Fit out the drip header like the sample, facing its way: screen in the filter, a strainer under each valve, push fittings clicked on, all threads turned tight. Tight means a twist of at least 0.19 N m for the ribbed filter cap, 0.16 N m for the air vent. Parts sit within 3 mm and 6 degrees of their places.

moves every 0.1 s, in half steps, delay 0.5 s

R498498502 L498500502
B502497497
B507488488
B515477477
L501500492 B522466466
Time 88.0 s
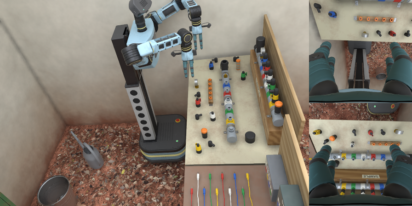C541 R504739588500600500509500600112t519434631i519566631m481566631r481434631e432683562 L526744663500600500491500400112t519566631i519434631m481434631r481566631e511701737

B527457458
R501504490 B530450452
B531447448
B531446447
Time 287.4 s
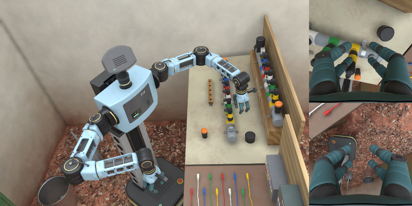C541 R444782428500600500443500418035t518475631i519526631m481525631r481475631e367722420 L571794540501600500521500402033t519525631i519475631m481475631r481525631e524732602

L503538486
hold
hold
L500500502
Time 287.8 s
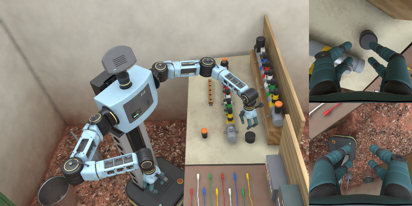C541 R443782428500600500443500418035t518475631i519526631m481525631r481475631e367722420 L576808522500600500534500406033t519525631i519475631m481475631r481525631e529739581

hold
hold
L498512502t500511500i500489500m500489500r500511500
L498528504502498500500
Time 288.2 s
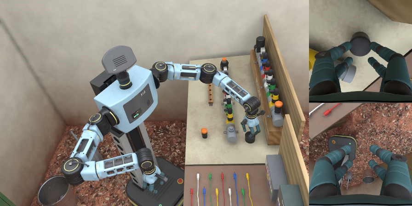C541 R443782428500600500443500418035t518475631i519526631m481525631r481475631e367722420 L577817518500600500539500408033t519525631i519475631m481475631r481525631e528743574

L498542504t500509500
L498548504
L498544502500500500500
L498536502
L498522502r500501500
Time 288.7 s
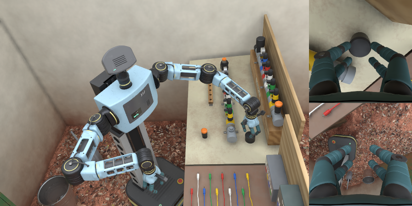C541 R443782428500600500443500418035t518475631i519526631m481525631r481475631e367722420 L578818518501600500539499408043t519530631i519471631m481471631r481529631e528743574

hold
hold
hold
hold
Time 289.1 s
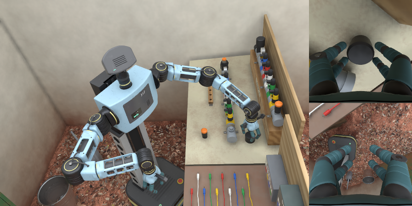C541 R443782428500600500443500418035t518475631i519526631m481525631r481475631e367722420 L577825518500600501540501408055t519536631i519465631m481465631r481535631e527746572

hold
hold
hold
L496498502
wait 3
L498500502t500495500i500505500m500505500r500495500
hold
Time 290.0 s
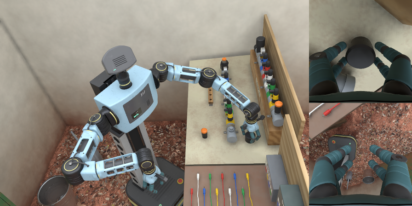C541 R443782428500600500443500418035t518475631i519526631m481525631r481475631e367722420 L578827518500600500539500408055t519536631i519464631m481464631r481536631e527747570

Lt500495500i500505500m500505500r500495500
Lt500495500i500505500m500505500r500495500
L498500502t500495500i500505500m500505500r500495500
Lt499500500i500501500m500502500r500495500
Lt500495499i500509498m500509498r500492499
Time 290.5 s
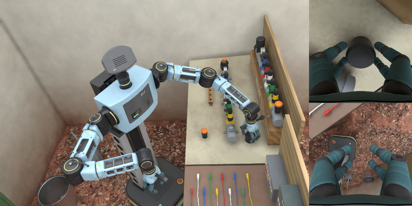C541 R443782428500600500443500418035t518475631i519526631m481525631r481475631e367722420 L577827518500600500539500408051t519533631i519466631m481466631r481534631e527747571

L498496502t500488497i500519495m500519495r500483496
L498472500t500483495i500527491m500527491r500475492
L500442500m500525492
L500404502i500524492
L498378502
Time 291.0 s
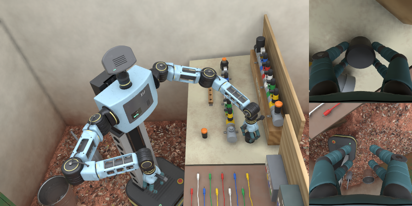C541 R443782428500600500443500418035t518475631i519526631m481525631r481475631e367722420 L577828518500600500539500408043t519529631i519470632m481470632r481530631e527747571

L498362504
L498354502
L498352502
L498350500
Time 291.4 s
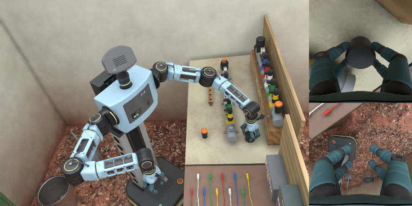C541 R444782428500600500443500418035t518475631i519526631m481525631r481475631e367722420 L577824518500600500539500408039t519528630i519472631m481472631r481528631e527746572

L498350502
L498352502
L498374502500500502500
L496402502
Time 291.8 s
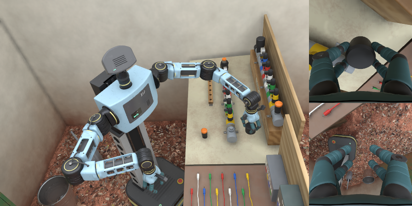C541 R443782428500600500443500418035t518475631i519526631m481525631r481475631e367722420 L577804518501600500540500408039t519528630i519472631m481472631r481528631e529738578

L496440502
hold
hold
hold
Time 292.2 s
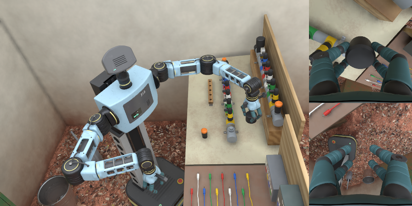C541 R443782428500600500443500418035t518475631i519526631m481525631r481475631e367722420 L577781518501600500539500408039t519528630i519472631m481472631r481528631e530730579

hold
B500501501
B500504508
B499511522
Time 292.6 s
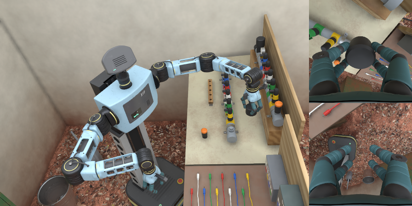C541 R443782428500600500443500418035t518475631i519526631m481525631r481475631e367722420 L577769519500600500539500408039t519528630i519472631m481472631r481528631e530726578

B497519538
B496526552
B496532562
B495535569
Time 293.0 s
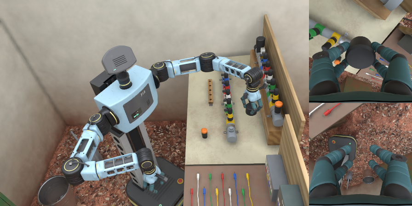C541 R444782428500600500443500418035t518475631i519526631m481525631r481475631e367722420 L577768519500600500540500408039t519528630i519472631m481472631r481528631e530726578

B494536571
B494534569
B495532564
B496527555
